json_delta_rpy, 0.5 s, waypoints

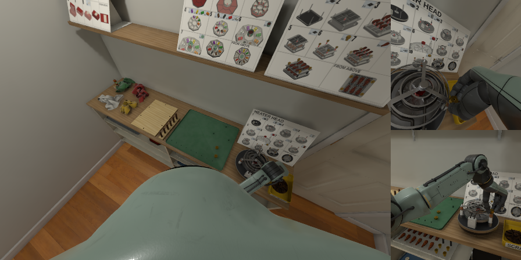R 286 -469 1011, 1 0 -100, 23 -97 0, 15, tips 20 38 149, 31 73 150, 8 73 150, -14 51 68. Base. Camera 101 -7 1807, 56 -5 -83, -10 -100 0

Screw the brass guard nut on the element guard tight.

{"arm": {"position": {"x": 0.1, "y": -1.0, "z": -1.1}, "rotation": {"roll": -0.1, "pitch": 0.3, "yaw": -38.3}, "grip": 0.01, "thumb": {"thumb_x": 1.8, "thumb_y": 13.5, "thumb_z": -3.7}, "index": {"index_x": -1.2, "index_y": -6.9, "index_z": -2.2}, "middle": {"middle_x": -0.2, "middle_y": -5.6, "middle_z": -2.1}, "ring": {"ring_x": 0.0, "ring_y": -0.1, "ring_z": 0.0}}, "base": {"forward": -0.1, "left": 0.0, "turn_left": 0.0}}
